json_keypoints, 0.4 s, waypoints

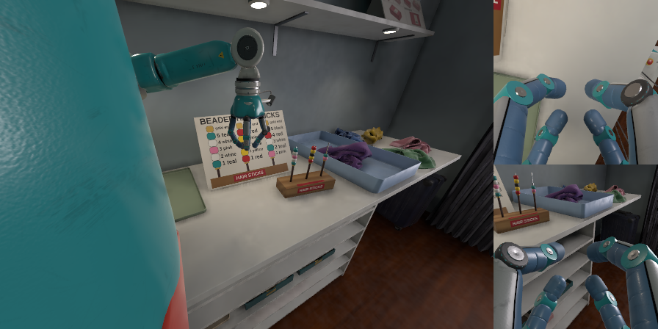R 321 -28 146, 85 53 -1, 38 -61 -70, 30, tips 0 -22 123, 22 0 123, 0 21 123, -22 0 123. L 353 441 244, 0 1 -100, 81 -58 0, 26, tips 0 20 123, 20 0 123, 0 -19 123, -19 0 123. Base. Head 58 28. Camera 124 78 407, 47 75 -47, 85 -53 0
{"right": {"points": [219.1, -92.0, 147.0, 311.1, -12.9, 163.7, 329.9, -43.0, 129.1], "thumb": [0.0, -21.7, 123.1], "index": [21.5, 0.0, 123.0], "middle": [0.0, 21.2, 123.2], "ring": [-21.5, 0.0, 123.0]}, "left": {"points": [352.2, 440.4, 364.2, 371.2, 427.6, 244.2, 334.0, 454.3, 244.2], "thumb": [0.0, 19.7, 123.2], "index": [20.1, 0.0, 123.4], "middle": [0.0, -19.5, 122.9], "ring": [-19.4, 0.0, 122.8]}, "base": [0.0, 0.0, 0.000], "head": [1.013, 0.488]}

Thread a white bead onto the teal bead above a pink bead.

{"right": {"points": [218.9, -92.1, 147.2, 311.0, -13.1, 163.9, 329.7, -43.0, 129.4], "thumb": [0.0, -21.8, 122.8], "index": [21.3, 0.0, 123.2], "middle": [0.0, 21.5, 123.3], "ring": [-21.3, 0.0, 123.2]}, "left": {"points": [254.5, 519.4, 424.6, 274.9, 510.7, 304.5, 234.1, 531.0, 304.7], "thumb": [0.0, 19.8, 123.2], "index": [20.5, 0.0, 122.7], "middle": [0.0, -19.5, 122.8], "ring": [-18.7, 0.0, 122.9]}, "base": [-0.1, 0.0, 0.000]}
